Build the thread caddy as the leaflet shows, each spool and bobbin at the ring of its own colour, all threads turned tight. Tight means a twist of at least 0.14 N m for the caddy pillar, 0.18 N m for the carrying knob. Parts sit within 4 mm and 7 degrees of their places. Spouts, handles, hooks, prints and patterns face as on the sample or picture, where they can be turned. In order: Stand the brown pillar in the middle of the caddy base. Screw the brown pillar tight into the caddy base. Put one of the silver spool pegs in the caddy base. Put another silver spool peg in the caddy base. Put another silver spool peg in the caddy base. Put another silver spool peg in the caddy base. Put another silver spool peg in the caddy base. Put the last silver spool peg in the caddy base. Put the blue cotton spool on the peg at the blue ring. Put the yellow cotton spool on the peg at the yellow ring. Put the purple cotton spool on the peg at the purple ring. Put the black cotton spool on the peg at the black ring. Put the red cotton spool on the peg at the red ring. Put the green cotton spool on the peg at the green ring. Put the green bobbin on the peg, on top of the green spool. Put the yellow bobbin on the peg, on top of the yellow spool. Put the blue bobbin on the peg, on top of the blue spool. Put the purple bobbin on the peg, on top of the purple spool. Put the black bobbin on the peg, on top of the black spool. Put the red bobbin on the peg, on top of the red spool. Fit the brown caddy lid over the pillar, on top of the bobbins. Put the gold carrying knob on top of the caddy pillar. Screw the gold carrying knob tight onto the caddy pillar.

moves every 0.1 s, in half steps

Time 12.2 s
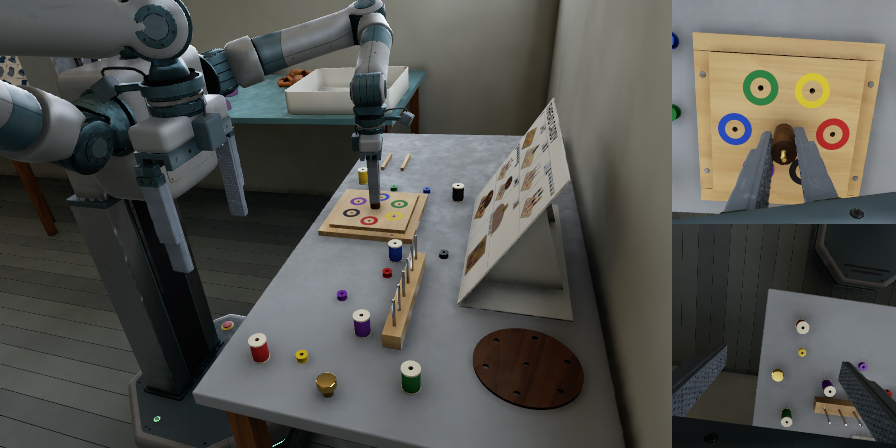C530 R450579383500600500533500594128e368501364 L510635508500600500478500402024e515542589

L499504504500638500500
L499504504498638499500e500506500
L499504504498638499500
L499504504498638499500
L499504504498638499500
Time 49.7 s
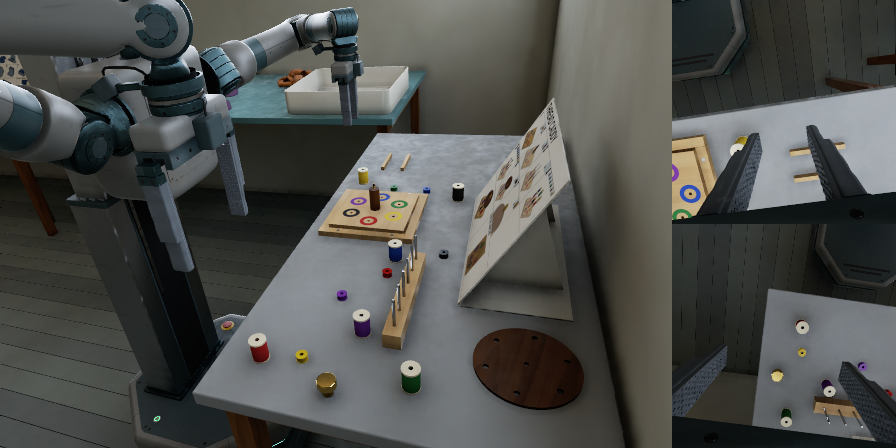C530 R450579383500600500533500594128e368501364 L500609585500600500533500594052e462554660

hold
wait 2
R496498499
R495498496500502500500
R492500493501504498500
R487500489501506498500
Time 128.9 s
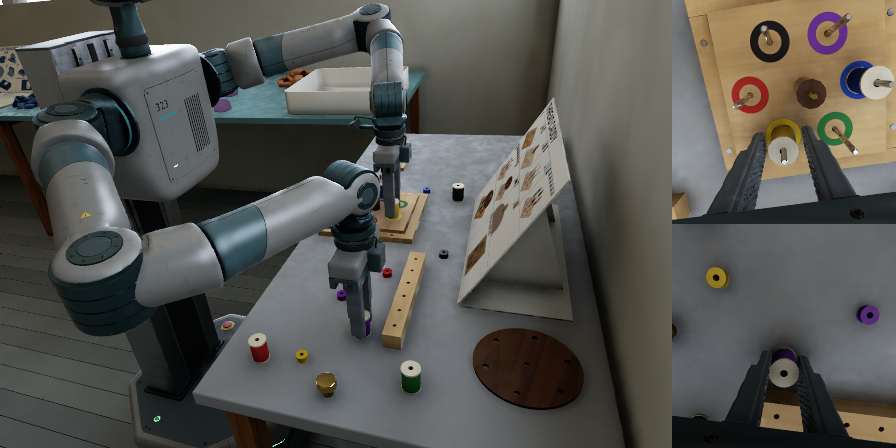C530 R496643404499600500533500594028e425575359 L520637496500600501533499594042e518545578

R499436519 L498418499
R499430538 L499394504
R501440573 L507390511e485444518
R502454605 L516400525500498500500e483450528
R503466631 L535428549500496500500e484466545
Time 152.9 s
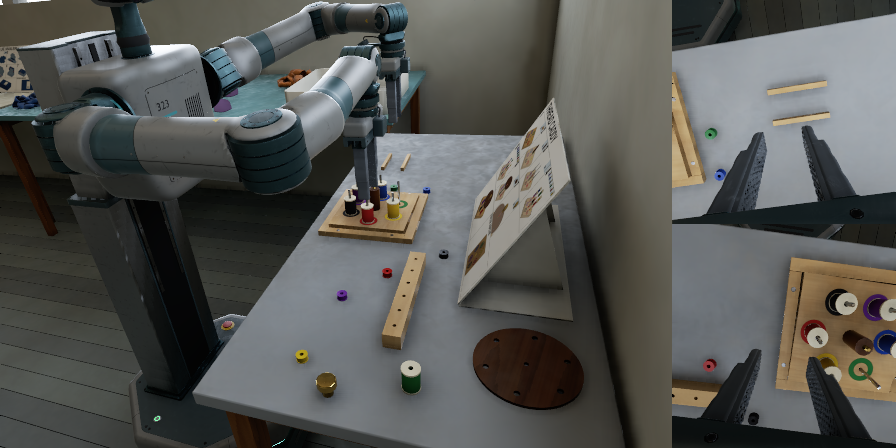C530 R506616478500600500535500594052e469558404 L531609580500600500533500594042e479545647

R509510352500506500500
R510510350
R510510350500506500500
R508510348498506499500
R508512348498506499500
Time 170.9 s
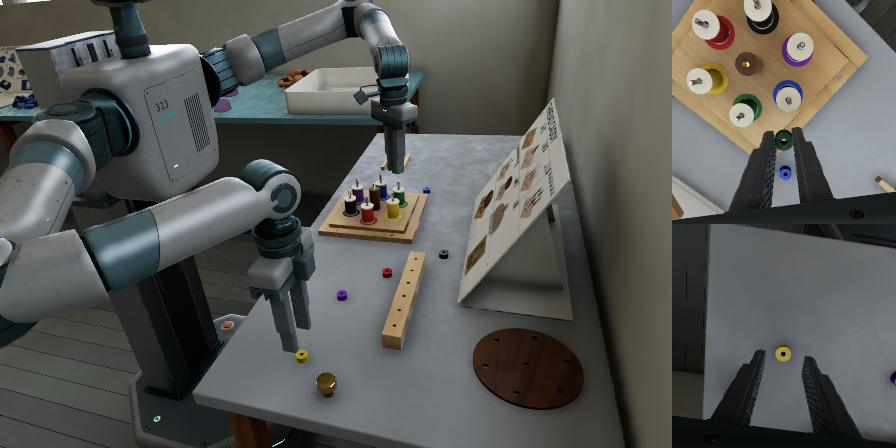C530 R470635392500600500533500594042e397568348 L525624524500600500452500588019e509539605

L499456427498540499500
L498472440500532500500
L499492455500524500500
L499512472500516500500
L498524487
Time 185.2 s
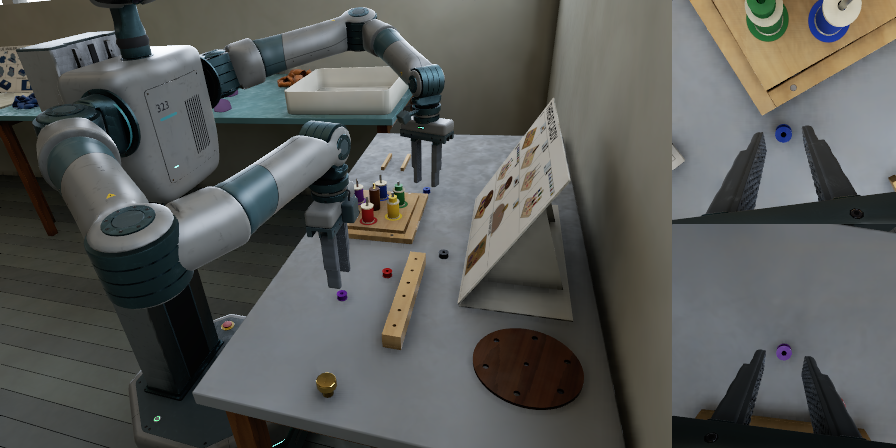C530 R488634430500600500533500594042e434570364 L546641535500600500424500565042e510549608

L498536499
L498522499
hold
hold
L497498501500500500474
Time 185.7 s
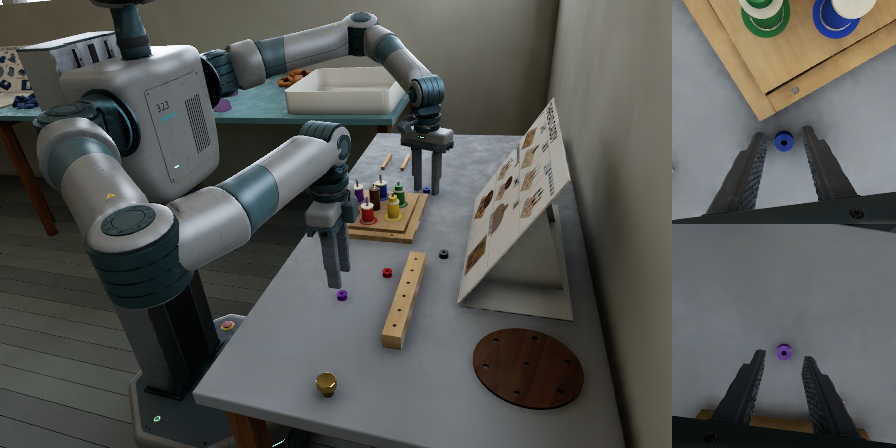C530 R487634430500600500533500594042e434570364 L546646534500600500424500565042e511552607

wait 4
L498498499500500500495
hold
hold
L498480499e502488494
L496460501e498478499
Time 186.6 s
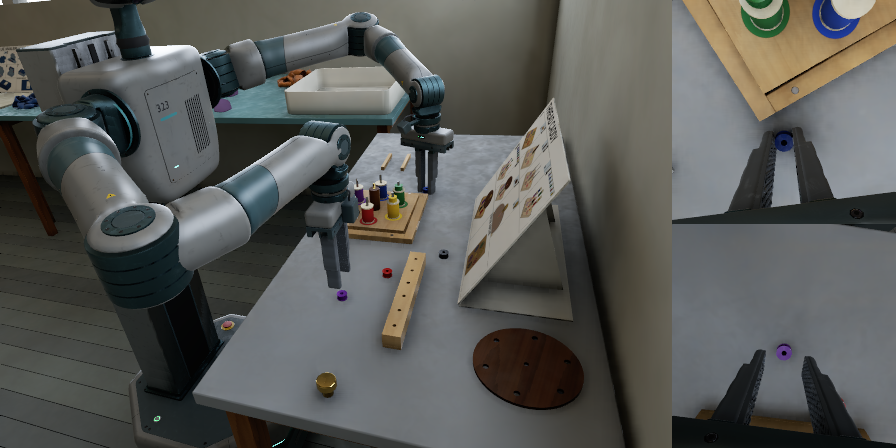C530 R487634430500600500533500594042e434570364 L546646534500600500424500565020e511552607

L489436496501504498500e494464504
L473422492501512498500e491460507
L456422482500524500500
L436430477500534500500
L424442470500542500500
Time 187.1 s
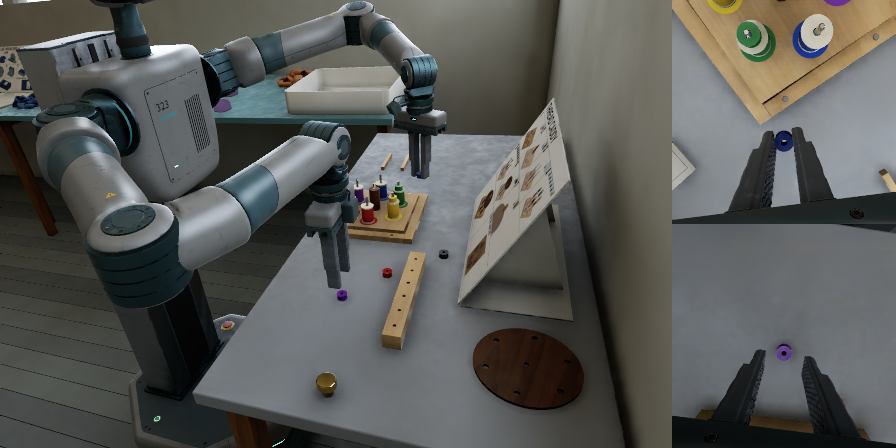C530 R487634430500600500533500594042e434570364 L541632532501600500431500573020e509544609

L415446469500544500500
L414446467500546500500
L414448467501546503500
L417452470501544503500
L423456472501540503500e502472482
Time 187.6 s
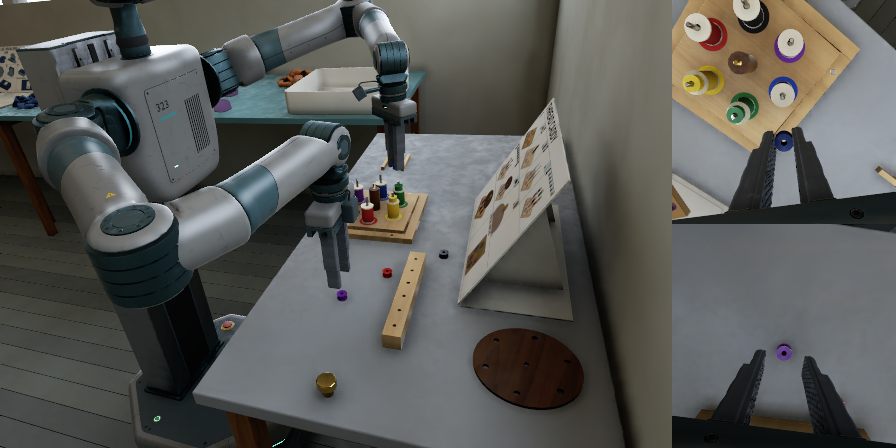C530 R487634430500600500533500594042e434570364 L524622526501600500457500590020e508539608

L438472477500532500500e502476484
L453490483500524500500e504486482
L470512489499516502500
L483526494
L492524499
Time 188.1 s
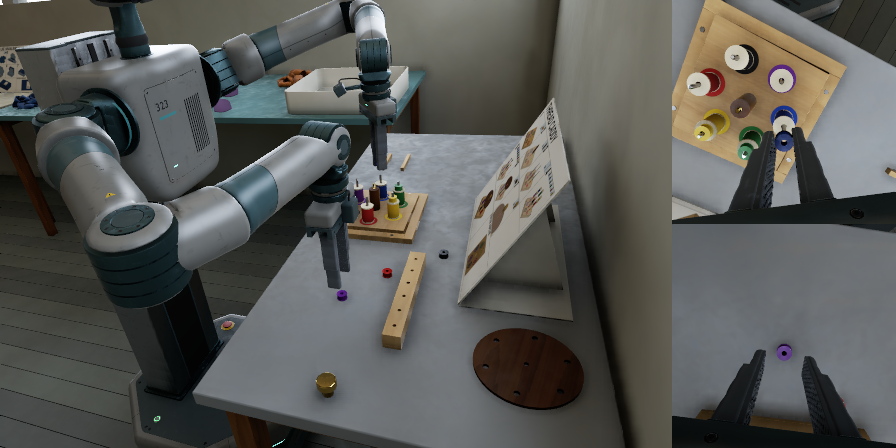C530 R487634430500600500533500594042e434570364 L515620523500600500473500596020e509536606

hold
hold
hold
L498498499501500498500
hold
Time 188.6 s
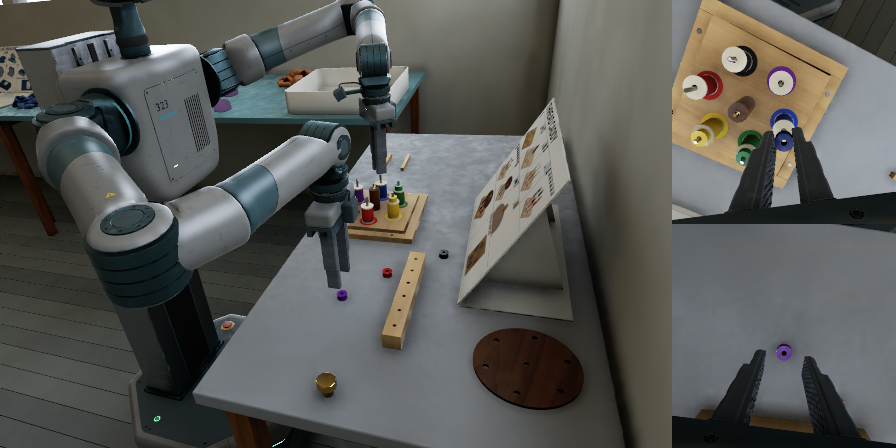C530 R487634430500600500533500594042e434570364 L515622523500600500474500596020e509538606

hold
hold
L497504501
L497510501
L497516501
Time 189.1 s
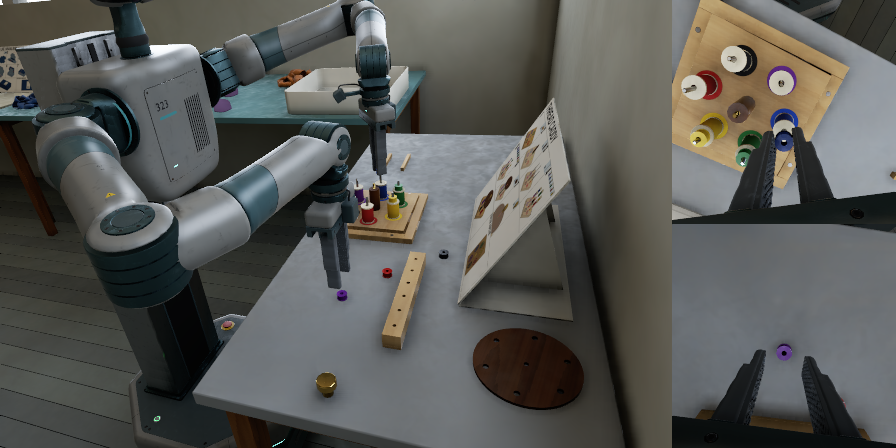C530 R487634430500600500533500594042e434570364 L515623522501600500474500596020e509538605

L497516501
L497512501
hold
hold
hold
L500508500
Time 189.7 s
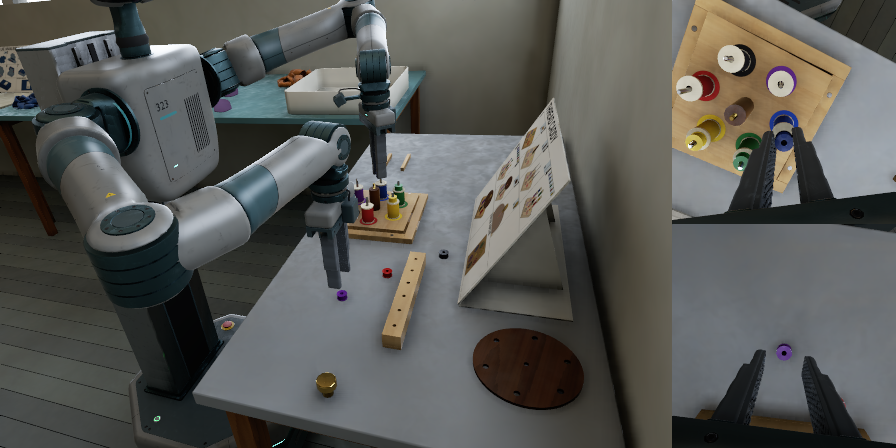C530 R487634430500600500533500594042e434570364 L515625523500600500474500596020e509539605

L500516500
L500524500
L498522499500500500512
L497516501
hold
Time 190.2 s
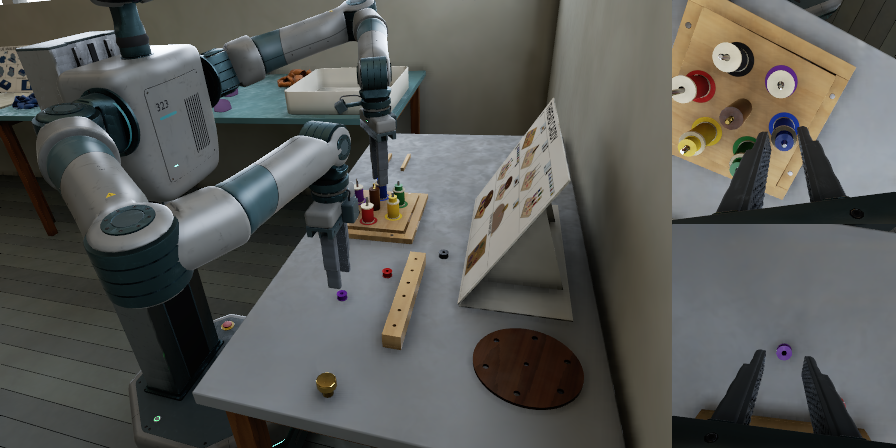C530 R488634430500600500533500594042e434570364 L515630523500600500474500596032e510541605

hold
hold
R497516501 L498498499
R497532501
R497548501
R498554499
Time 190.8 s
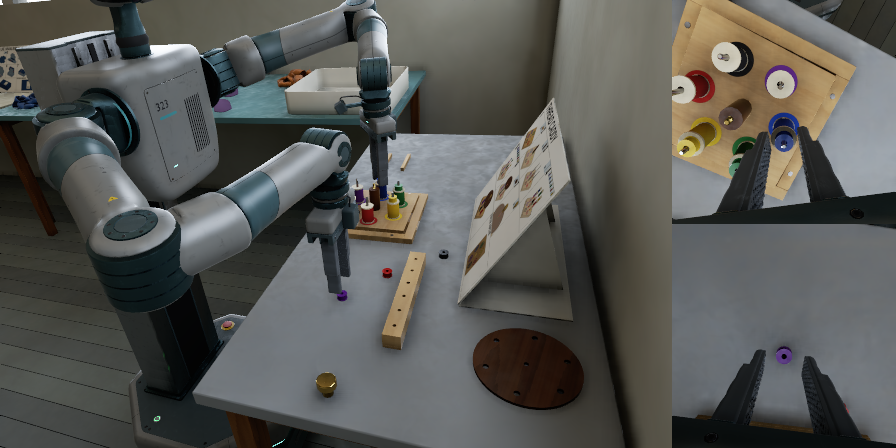C530 R487639430500600500533500594042e434573364 L515630523500600500474500596032e510542605

R498548499
R498538499
hold
R499510502
hold
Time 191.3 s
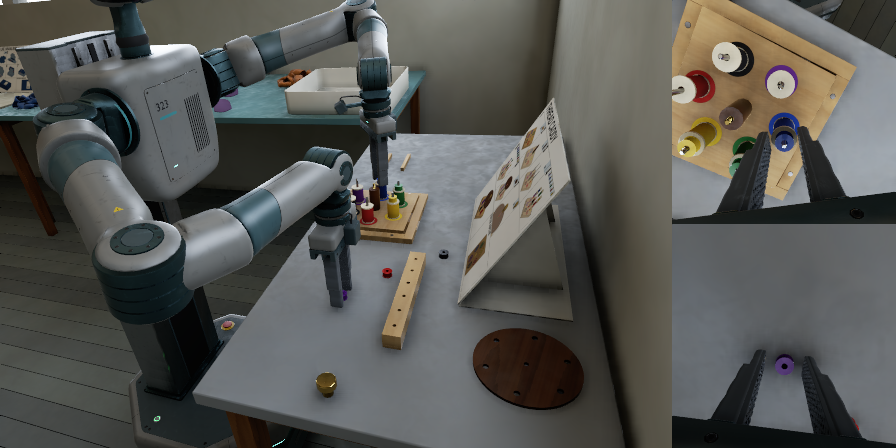C530 R487646430500600500533500594042e433577365 L515630522500600500474500596032e510542605

R497500501500500500474
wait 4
R497498501500500500495
hold
hold
R500478500 L497478501
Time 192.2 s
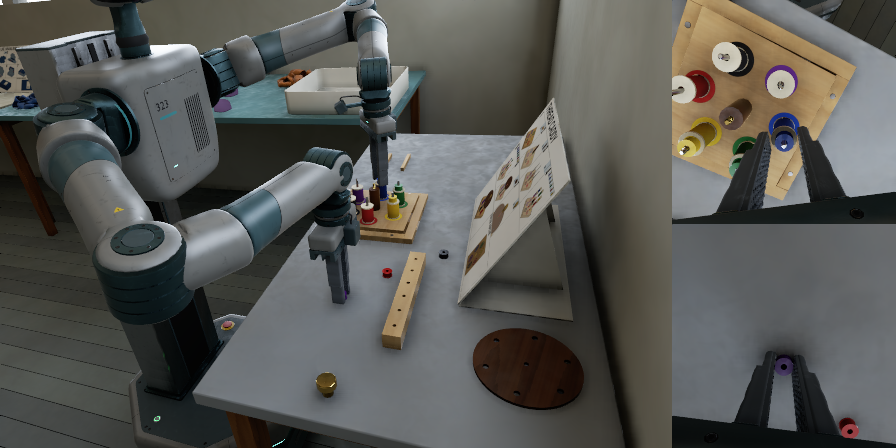C530 R487646430500600500533500594019e433577365 L515630522500600500474500596032e510542605

R499456504 L497458501
R500436517 L501430503
R503428537 L507416509500504500500e485458512
R508436571 L529420525500508500500
R514450603 L550436544500514500500
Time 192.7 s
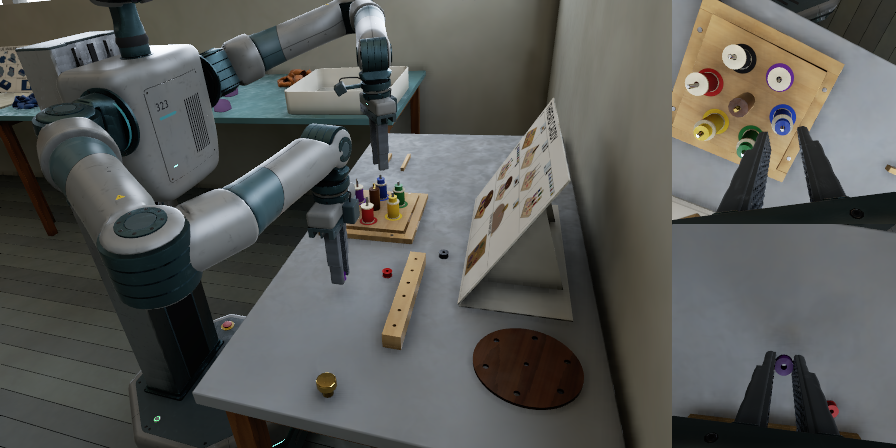C530 R488635435500600500533500594019e437572367 L516618524501600500475500597032e508536607

R516462627 L577456564500520500500
R517468640 L593468578500526500510
R516468644 L605472587500530500500e479514546
R515468646 L608474590500530500500e482512538
R516468644 L608474590501530498500e485508531
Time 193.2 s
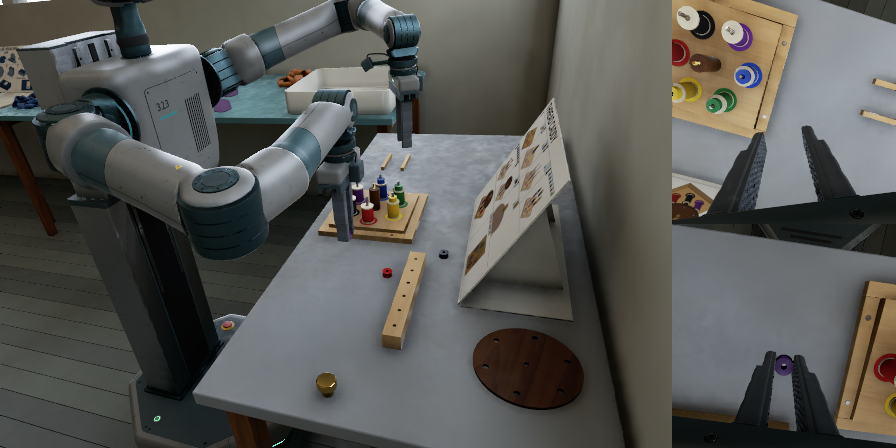C530 R492629461499600499533501594019e457569385 L535611538500600500492500600042e503537617

R516468644 L608474590501530498500e487506523
R516466644 L608474588501530498500
R516466644 L606474588501530498500
R516468644 L593480577501526498500
R516468642 L577490564501522498500
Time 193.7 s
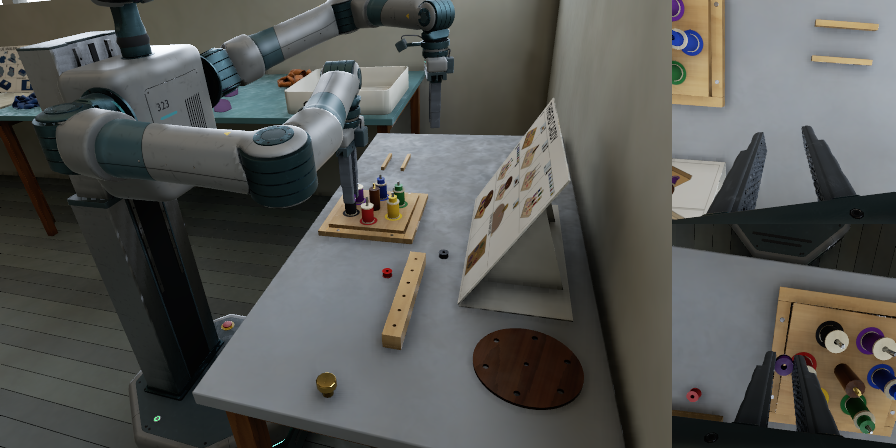C530 R496622491499600499533501594019e472564410 L557606556499600499513501599042e501539621

R515468641 L553506543501516496500
R513470634 L531520526503510497500
R511482615 L513520511
R510496589
R505516555
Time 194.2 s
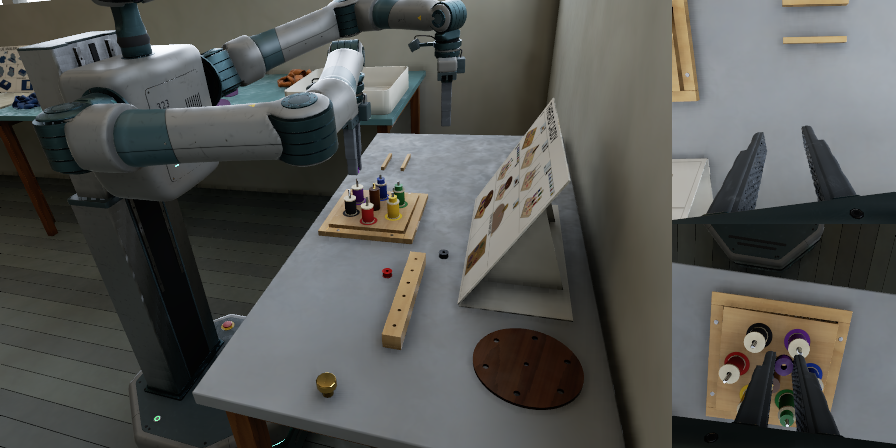C530 R499618516499600499533501594019e479561435 L564609562500600500520500598042e502541621

R502528529
R498526510
hold
hold
hold
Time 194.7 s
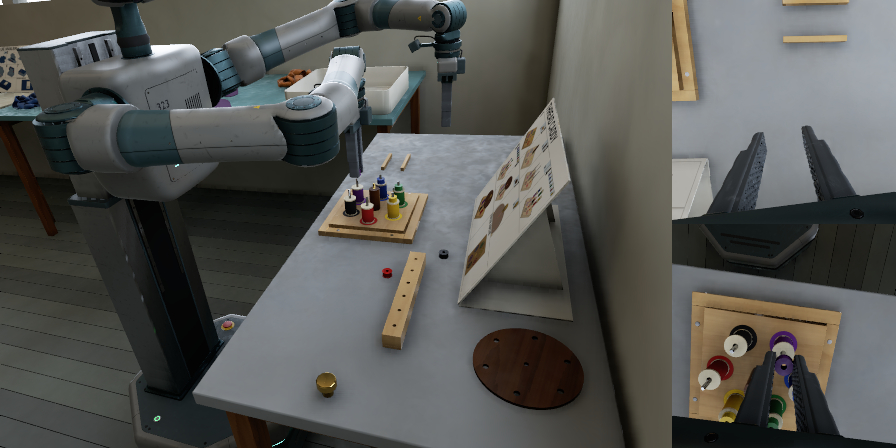C530 R500622520500600500533500594019e479563438 L564609562500600500520500598042e502541621

hold
hold
hold
R497498497
L497496497
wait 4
R498506499
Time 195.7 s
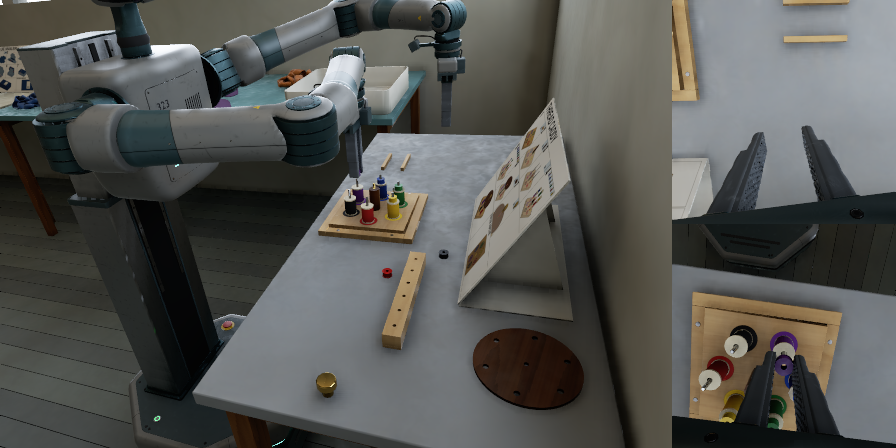C530 R500622520500600500533500594019e479563438 L564609562500600500520500598042e502541620

R496512499
R496518499
R496518499 L498498499
hold
hold
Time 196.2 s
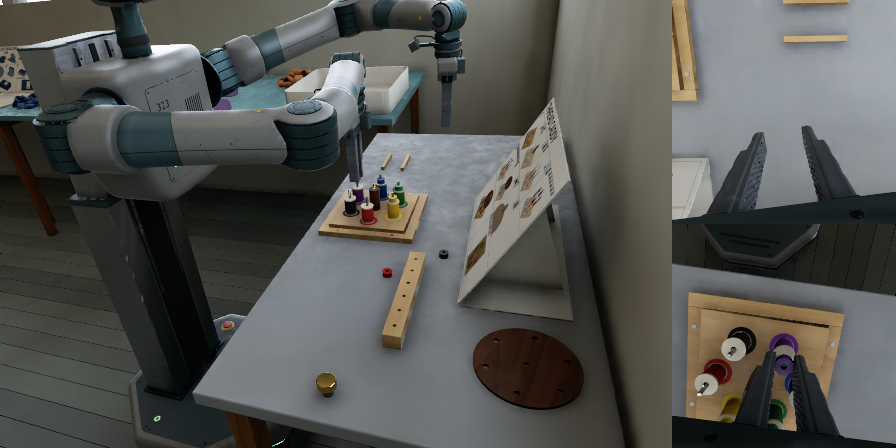C530 R500625520500600500533500594019e479565438 L564609562500600500520500598042e502541620

hold
hold
R498508499
R498516499
R498524499
R496524499501500498513
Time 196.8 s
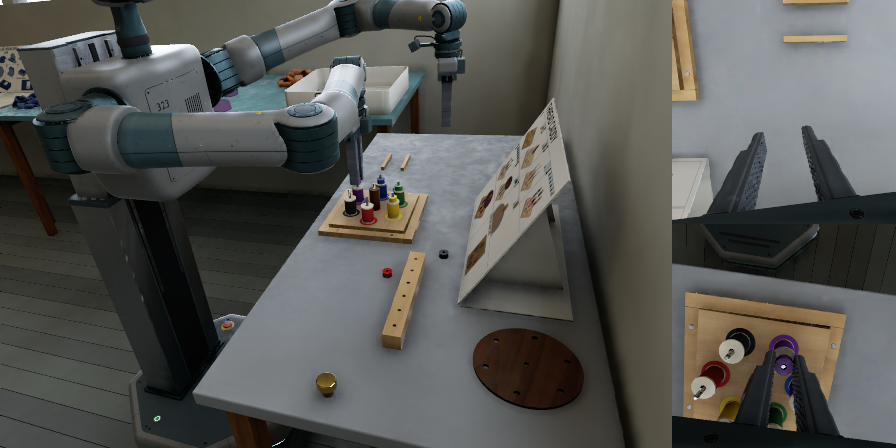C530 R500628520500600500533500594019e479566438 L564609562500600500520500598042e502541620

hold
R496508499
hold
hold
hold
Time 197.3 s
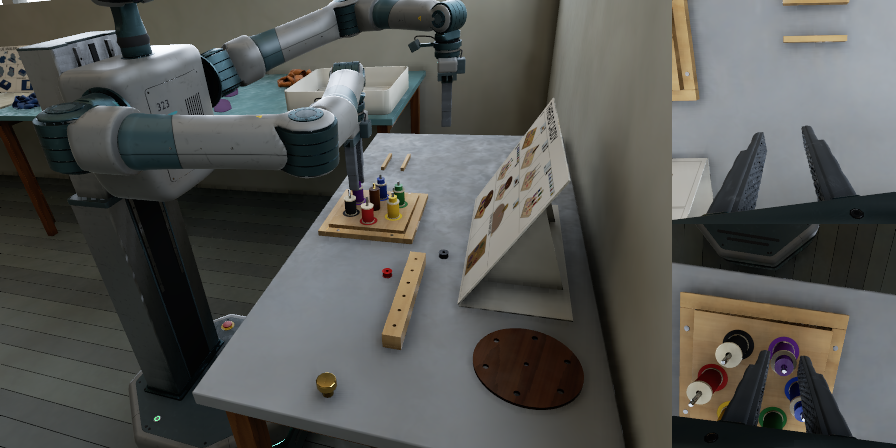C530 R500630520500600500533500594032e479568438 L564609562500600500520500598042e502541620

R499480497 L492500480
R499458497 L489506455500502500500
R498430495 L482512421500504500500e525496456
R494414487 L477518394500504500500e533496438
R491420465 L471524375500506500500e538496424
